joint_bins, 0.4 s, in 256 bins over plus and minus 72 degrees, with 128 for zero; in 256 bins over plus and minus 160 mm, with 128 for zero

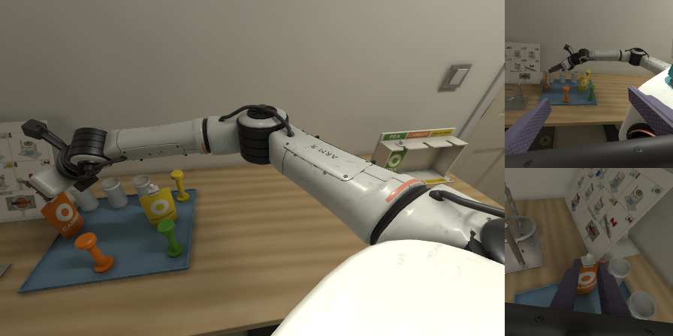R joints 90 13 -95 66 -119 37 38, 737 38 1037, 71 41 -58, 51 -86 0, 27. L joints 121 128 -36 130 -18 87 12, 149 272 1325, 68 -65 -34, -61 -76 24, 128. Torso joints 386. Base. Head -43 36. Camera 134 -60 1371, 59 -55 -59, -68 -73 0

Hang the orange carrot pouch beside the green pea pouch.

123 112 131 97 143 121 105 54 128 128 128 128 128 128 128 255 128 128 128 128 128 128
